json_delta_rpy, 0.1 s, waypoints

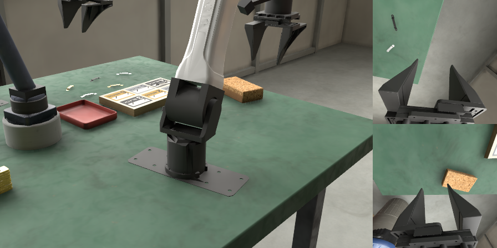R 398 -289 966, -1 1 -100, 0 100 1, 56. L 398 295 970, -2 3 -100, 7 100 3, 75. Camera -445 -616 1190, 78 49 -40, 54 -84 1

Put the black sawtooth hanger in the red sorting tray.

{"right": {"position": {"x": -6.2, "y": 34.1, "z": -4.9}, "rotation": {"roll": 0.0, "pitch": -0.1, "yaw": 0.5}, "grip": 0.57}, "left": {"position": {"x": 0.0, "y": -0.1, "z": 0.0}}}
